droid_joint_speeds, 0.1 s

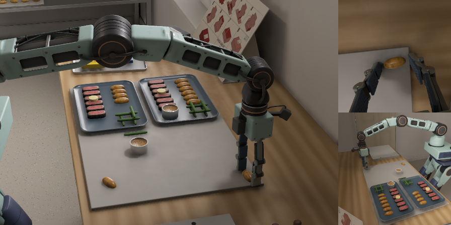R joints 4 73 12 40 -13 68 -13, 721 -1 32, 0 0 -100, 30 -95 0, 64. Torso joints 382. Base. Camera 410 -1186 894, 7 87 -50, 100 -8 0

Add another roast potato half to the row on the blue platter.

[0.00, 0.01, 0.00, -0.02, 0.00, 0.01, 0.00, 0.66, 0.000, 0.000, 0.000, 0.00]
